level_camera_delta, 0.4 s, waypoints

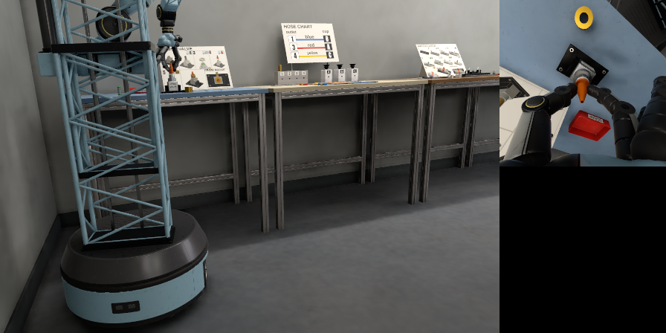R -427 -73 2053, 0 100 0, -64 0 -77, 14, tips 0 -21 176, 30 122 160, 0 16 178, -30 122 159. Base. Camera 922, -1 24 97, 100 4 0

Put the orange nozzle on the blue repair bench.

R500497500500500500487t500510496i500488509m500485494r500486510
